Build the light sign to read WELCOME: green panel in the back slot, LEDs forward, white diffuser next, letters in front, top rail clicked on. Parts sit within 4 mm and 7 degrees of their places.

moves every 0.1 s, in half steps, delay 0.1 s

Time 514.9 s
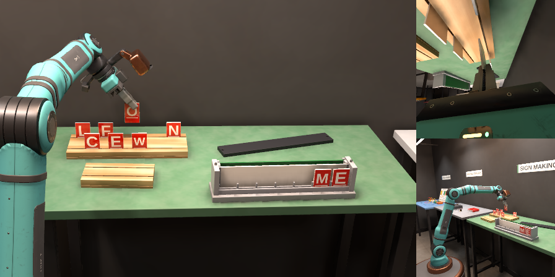C526 R456672666563578506492500600003

R604452436
R615478429
R620490427
R621496426
R621496426
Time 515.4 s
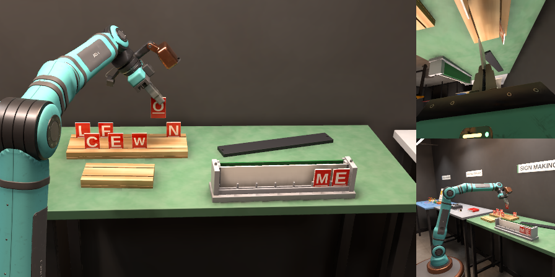C526 R480666652563577506491499600003

R620496425
R619496426
R619496426
R620496427
R620498427498498499500
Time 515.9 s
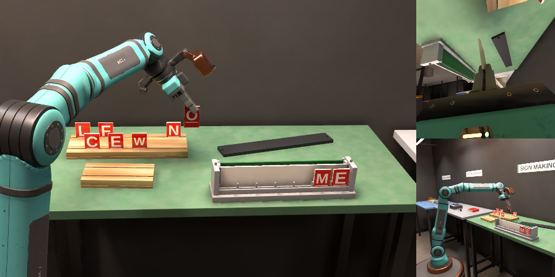C526 R503666638563577506491499600003

R620496427
R619496426
R619496426
R619496426
R620496427
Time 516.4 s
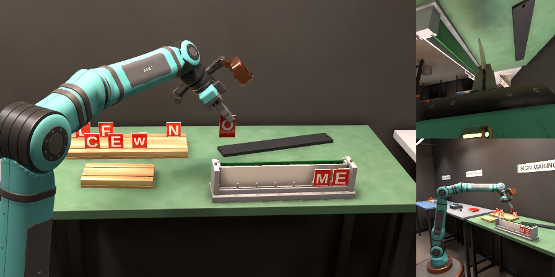C526 R529666623563577506490500599003

R620496427
R620496427
R619496426
R619496426
R611496431
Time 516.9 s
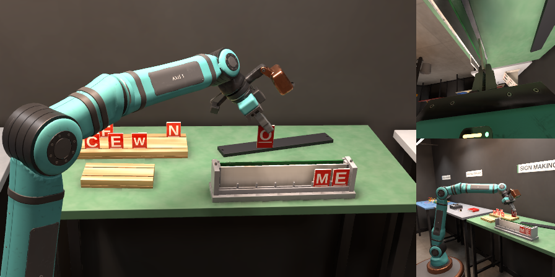C526 R557666606563578506490500599003

R601496437
R587502446500498500500
R574506454
R557516463
R538524473
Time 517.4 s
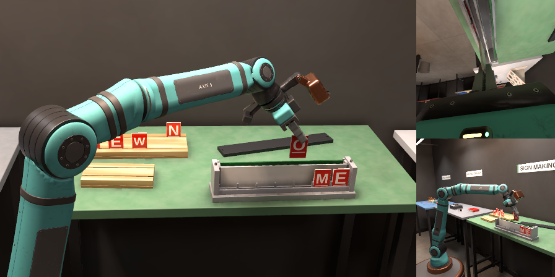C526 R575667596562578507489500599003

R520522484
hold
hold
hold
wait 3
R501514498500500504500
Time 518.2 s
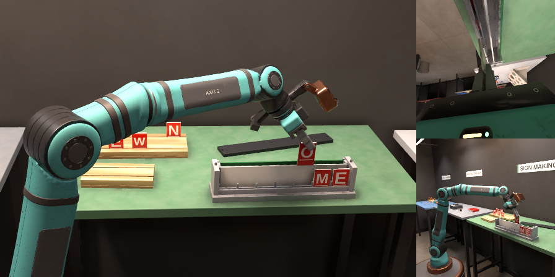C526 R579670593563578507489500599003

R504530497500502512500
R506550497499502518500
R505558498498500520500
R502550497
R501536498499500506500
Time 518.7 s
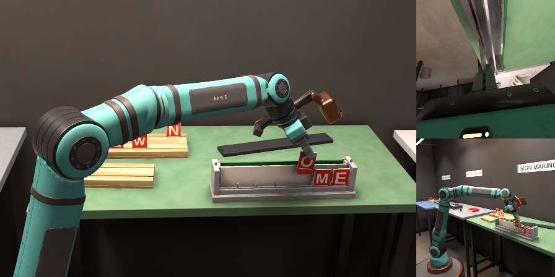C526 R580680594554584506489500599003

R499522497
R502512497
R504508497
R504504497501500498500
R499504497502500492500
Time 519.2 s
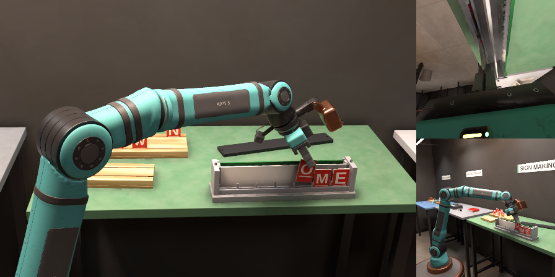C526 R580684594554584506490500599003

R495506497503500486500
R493514496503500483500
R490522497502500485500
R490524497
R492524498
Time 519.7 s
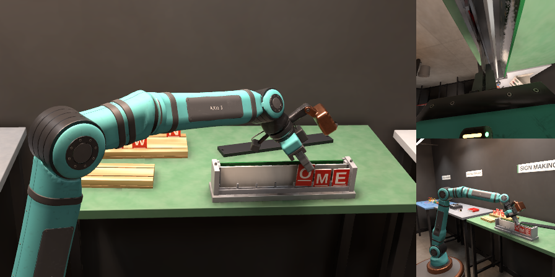C526 R579688593562578507490500599003

R495518497
R497514496500500500500
hold
hold
hold
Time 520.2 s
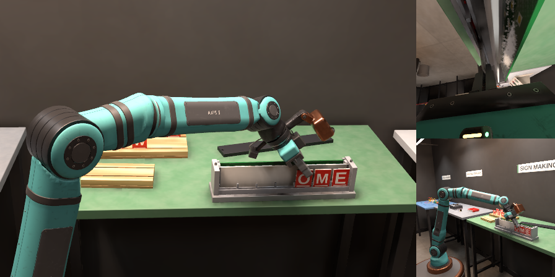C526 R579691593563577507490499599003

hold
R499498497500500500510
R499498497500500500508
hold
hold
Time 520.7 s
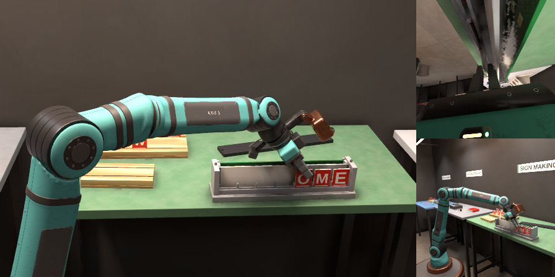C526 R579691593563577507489499599011

hold
hold
R498470499
R497442498
R485416503
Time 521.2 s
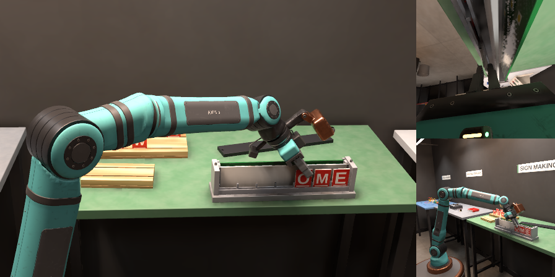C526 R579689593563578507490500599011

R468410508
R437432518
R409458527500500500513
R385482534
R375492540
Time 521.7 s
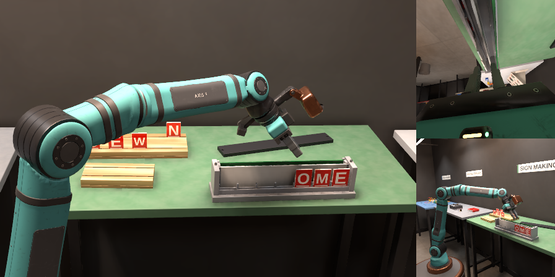C526 R565675598563577507490500599024

R369496542
R368498544
R367498543499502502500
R367498543
R368498541
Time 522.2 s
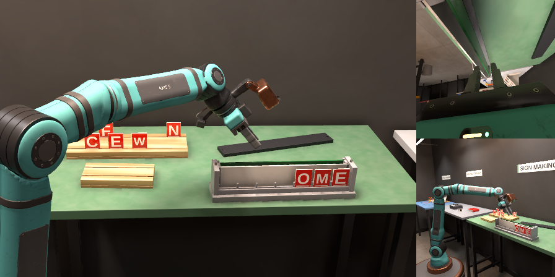C526 R540675607563577506490500600024

R368498541
R368498544
R368500544
R368498544
R367496543
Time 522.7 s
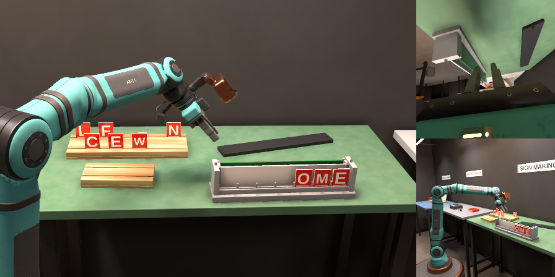C526 R510675618563577506491500600024

R367496543501500503500
R367498543
R368498544
R368498544
R368498544
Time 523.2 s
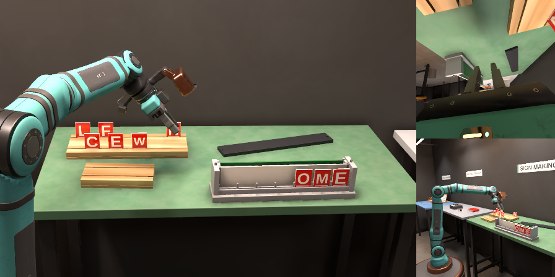C526 R482675627562578506491500600024

R368498544
R367498543
R367498543499502502500
R367498543
R371498543
